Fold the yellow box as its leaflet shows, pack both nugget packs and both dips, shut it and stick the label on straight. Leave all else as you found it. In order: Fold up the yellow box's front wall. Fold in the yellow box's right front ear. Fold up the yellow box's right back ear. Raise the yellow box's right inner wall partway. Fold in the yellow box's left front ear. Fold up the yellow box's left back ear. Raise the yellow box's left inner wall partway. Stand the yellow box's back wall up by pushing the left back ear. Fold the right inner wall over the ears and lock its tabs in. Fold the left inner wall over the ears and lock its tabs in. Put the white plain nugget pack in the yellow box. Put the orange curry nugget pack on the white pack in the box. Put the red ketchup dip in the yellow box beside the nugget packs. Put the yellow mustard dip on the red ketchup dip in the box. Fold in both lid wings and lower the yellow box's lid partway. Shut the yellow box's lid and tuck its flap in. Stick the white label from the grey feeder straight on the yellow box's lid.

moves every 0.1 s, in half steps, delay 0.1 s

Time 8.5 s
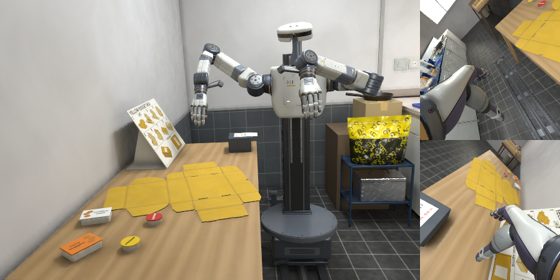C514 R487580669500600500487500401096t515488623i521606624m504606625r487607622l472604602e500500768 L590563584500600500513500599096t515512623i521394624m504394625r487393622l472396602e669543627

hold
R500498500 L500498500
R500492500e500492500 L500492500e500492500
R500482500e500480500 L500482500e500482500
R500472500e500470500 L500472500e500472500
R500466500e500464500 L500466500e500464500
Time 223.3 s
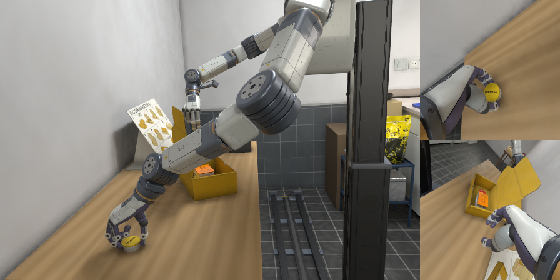C514 R481575614500600500494500400034t515523624i524572625m506571625r490540566l479539559e551495657 L441614452500600500600500503042t515485625i524427625m506429626r490459566l479461560e527525415

Lt501489498i499506499r500500497
Lt500491499r500500497l501499497
Lr500500497
Lr500500497l500500498
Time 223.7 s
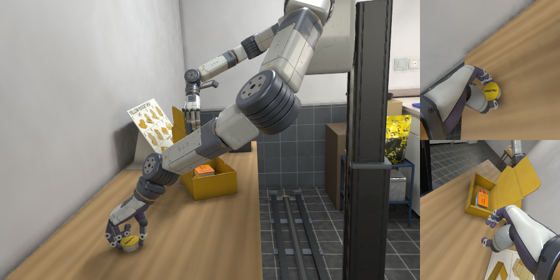C514 R481575614500600500494500400034t515523624i524572625m506571625r490540566l479539559e551495657 L441614452500600500600500503038t515481624i524428625m506428625r490460562l479461556e527525415

Lt501490498r500500497l500500498
L500498500t501489498l500500498
L500488500r500499497l500499498
L500474500i500506499m500506498l500499498
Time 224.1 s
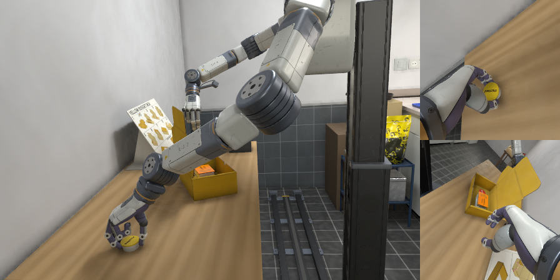C514 R481575614500600500494500400034t515523624i524572625m506571625r490540566l479539559e551495657 L441614452500600500600500503038t515481624i524428625m506428625r490460559l479460553e527525415

L500450500
L506434503
L536444523500498500500i499506499r499499499l500499499
L573466547
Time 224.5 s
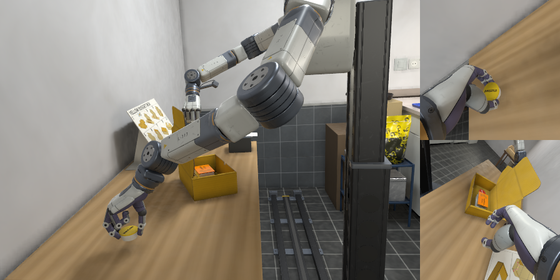C514 R481575614500600500494500400034t515523624i524572625m506571625r490540566l479539559e551495657 L441605452500600500600500503038t515481624i524428625m506428625r490459557l478459552e528520411

L592478559500498500500e530492479
L594478561500498500500
R500500500 L594478561500498500500
L592478559
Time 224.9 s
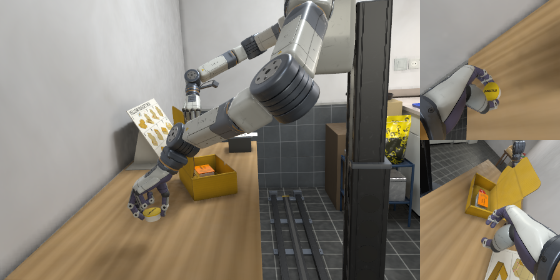C514 R481575614500600500494500400034t515523624i524572625m506571625r490540566l479539559e551495657 L458599463500600500600500505038t515481624i524428625m506428625r490458556l478458551e534518407

L590478559500498498500
L592478561500498498500
L592478559
L592480561500498500500e519528514
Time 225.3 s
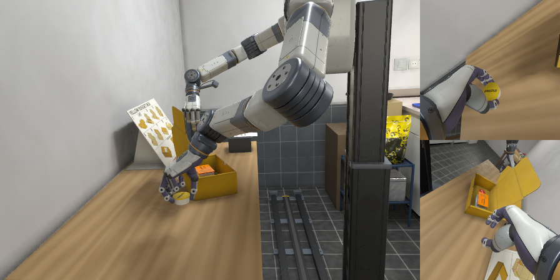C514 R481575614500600500494500400034t515523624i524572625m506571625r490540566l479539559e551495657 L477594475500600500600500507038t515481624i524428625m506428625r490458556l478458551e540520406

L591480563e518538522
L587480566500498498500e521550532
L580480575500498498500e521564548
L569482584e517574567
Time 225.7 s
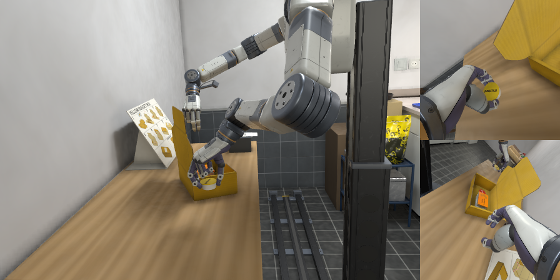C514 R481575614500600500494500400034t515523624i524572625m506571625r490540566l479539559e551495657 L496590488500600500600500508038t515481624i524428625m506428625r490458556l478458551e544528411

L550488598500498500500e509580588
L528492604500498500500e500578602
L505498608500498500500e489570614
L485504610500498498500e479558617
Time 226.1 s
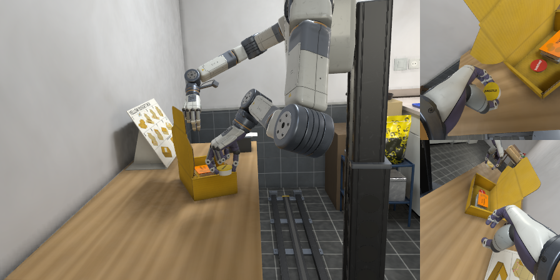C514 R481575614500600500494500400034t515523624i524572625m506571625r490540566l479539559e551495657 L506587508500600500600500510038t515481624i524428625m506428625r490458556l478458551e546544428

L468508608e471544617
L458508605500498500500e467530610
L454510601e466520606
L455508595502498500500e470510599
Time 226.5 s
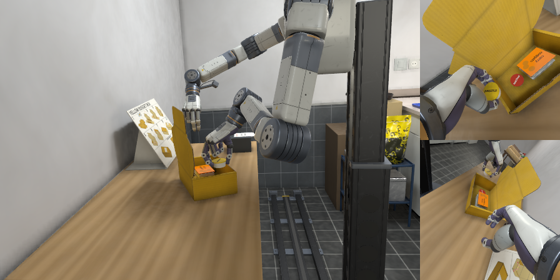C514 R481575614500600500494500400034t515523624i524572625m506571625r490540566l479539559e551495657 L501588530500600500599500511038t515481624i524428625m506428625r490458556l478458551e541554451

L474506559
L490502523
hold
hold
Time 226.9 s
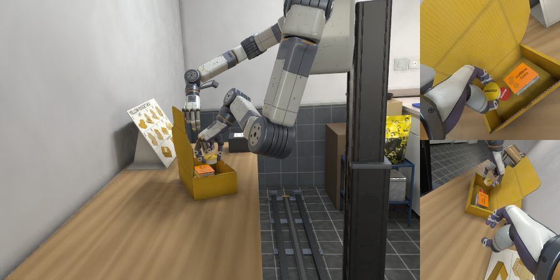C514 R481575614500600500494500400034t515523624i524572625m506571625r490540566l479539559e551495657 L495589543501600500599499512038t515481624i524428625m506428625r490458556l478458551e536555465

hold
hold
L500500500
hold
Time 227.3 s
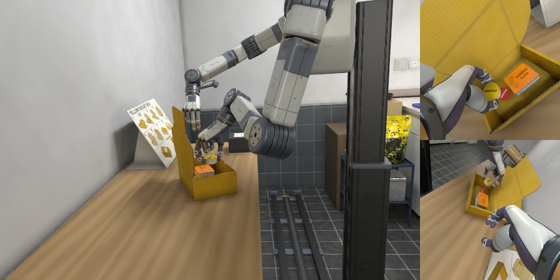C514 R481575614500600500494500400034t515523624i524572625m506571625r490540566l479539559e551495657 L495589543500600501599500512038t515481624i524428625m506428625r490458556l478458551e537555465

R500500500
hold
hold
hold
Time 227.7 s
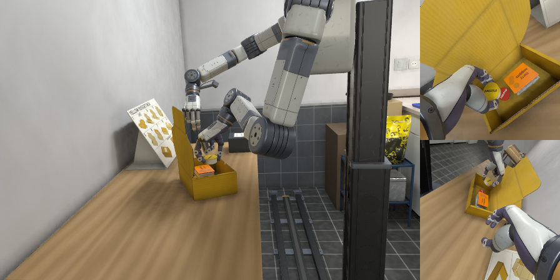C514 R481575614500600500494500400034t515523624i524572625m506571625r490540566l479539559e551495657 L495589543500600501599500512038t515481624i524428625m506428625r490458556l478458551e537555465

L494524499
L490548497
L487562495
L488560497
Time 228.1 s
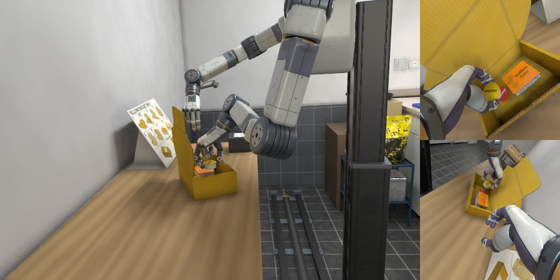C514 R481575614500600500494500400034t515523624i524572625m506571625r490540566l479539559e551495657 L493596542500600500599499512038t515481624i524428625m506428625r490458556l478458551e537555464

L492554499e500500498
L498546500
L500534500
L500522500
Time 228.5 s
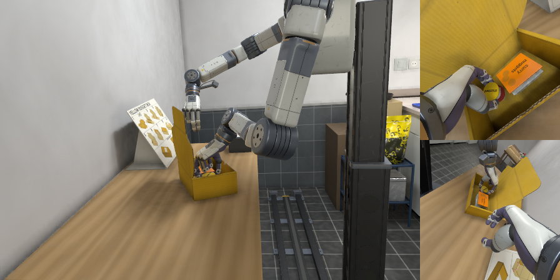C514 R481575614500600500494500400034t515523624i524572625m506571625r490540566l479539559e551495657 L492606542500600500599499512038t515481624i524428625m506428625r490458556l478458551e538556464

L500510500
hold
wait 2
Lt500495499i500503499m500503499
Lt499500500i500501500m500501500
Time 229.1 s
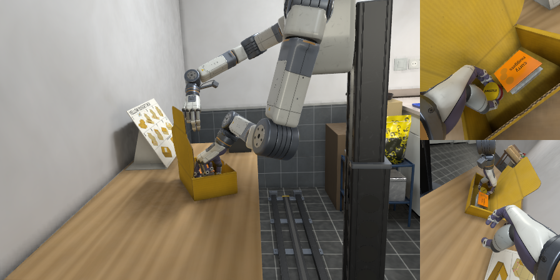C514 R481575614500600500494500400034t515523624i524572625m506571625r490540566l479539559e551495657 L492608542500600501599500512038t515481624i524428625m506428625r490458556l478458551e539556464

Lt500502500i500498500m500498500
Lt500503500i500495500m500495500
Lt501509500i500488500m500488500r500501502l500501501
Lt500512500i500487500m500487500r500501506l501503503
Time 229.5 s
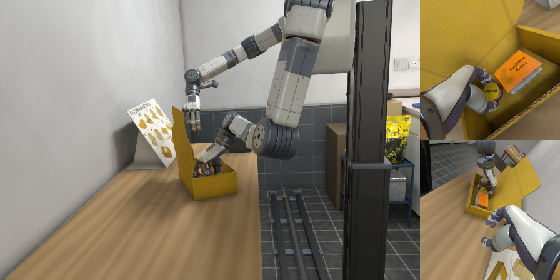C514 R481575614500600500494500400034t515523624i524572625m506571625r490540566l479539559e551495657 L492608542500600501599500512043t515484624i524426625m506425625r490458556l478458551e539556464

Lt500508500r500501505l500501504
Lt500503500l500501503
Lr500500502l500499504
Lr500500502
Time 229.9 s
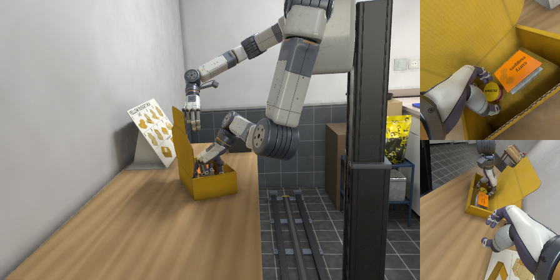C514 R481575614500600500494500400034t515523624i524572625m506571625r490540566l479539559e551495657 L492608542500600501599500512066t515494624i524413625m506413625r490459561l478460555e539556464

Lr500500502
Lr500500502l501500501
Lr500500502
Lr500500502l500501501
Ll500501501
hold
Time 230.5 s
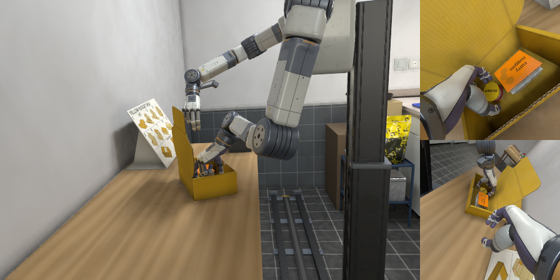C514 R481575614500600500494500400034t515523624i524572625m506571625r490540566l479539559e551495657 L492608542500600501599500512066t515494624i524413625m506413625r490460566l478461559e539556464

hold
Ll501500501
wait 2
R500496500 L500496500
R500482500e500482500 L500482500e498482500
R500464500e500464500 L500466500e498464500
R500452500e500454500 L500452500e498454502
